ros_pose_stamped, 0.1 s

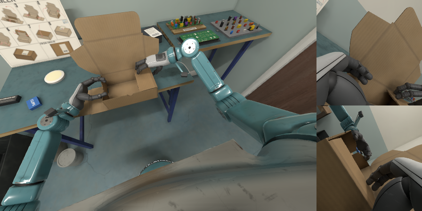R 589 -100 850, 39 39 -84, 3 90 43, 63, tips 15 8 124, 21 87 125, 4 86 125. L 550 106 860, -3 -100 -3, -99 4 -14, 61, tips 20 -10 125, 21 -86 126, 6 -86 125. Base. Camera 186 -22 1219, 48 -17 -86, -33 -94 0
right_pose: {position: {x: 0.5893, y: -0.0998, z: 0.8495}, orientation: {x: 0.060, y: 0.956, z: 0.215, w: 0.190}}
right_gripper: {position: 0.0631}
right_thumb: {thumb_x: 0.0151, thumb_y: 0.0083, thumb_z: 0.1241}
right_index: {index_x: 0.0213, index_y: 0.0870, index_z: 0.1253}
right_middle: {middle_x: 0.0038, middle_y: 0.0857, middle_z: 0.1251}
left_pose: {position: {x: 0.5502, y: 0.1058, z: 0.8602}, orientation: {x: 0.460, y: -0.551, z: 0.519, w: 0.464}}
left_gripper: {position: 0.0611}
left_thumb: {thumb_x: 0.0200, thumb_y: -0.0100, thumb_z: 0.1250}
left_index: {index_x: 0.0211, index_y: -0.0862, index_z: 0.1255}
left_middle: {middle_x: 0.0062, middle_y: -0.0859, middle_z: 0.1252}
base: {forward: 0.0000, left: 0.0000, turn_left: 0.000}

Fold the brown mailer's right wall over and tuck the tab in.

right_pose: {position: {x: 0.5900, y: -0.0992, z: 0.8480}, orientation: {x: 0.058, y: 0.957, z: 0.210, w: 0.189}}
right_gripper: {position: 0.0632}
right_thumb: {thumb_x: 0.0152, thumb_y: 0.0081, thumb_z: 0.1241}
right_index: {index_x: 0.0213, index_y: 0.0860, index_z: 0.1253}
right_middle: {middle_x: 0.0039, middle_y: 0.0855, middle_z: 0.1251}
left_pose: {position: {x: 0.5504, y: 0.1056, z: 0.8551}, orientation: {x: 0.462, y: -0.550, z: 0.517, w: 0.466}}
left_gripper: {position: 0.0640}
left_thumb: {thumb_x: 0.0154, thumb_y: -0.0074, thumb_z: 0.1248}
left_index: {index_x: 0.0211, index_y: -0.0861, index_z: 0.1255}
left_middle: {middle_x: 0.0041, middle_y: -0.0864, middle_z: 0.1253}
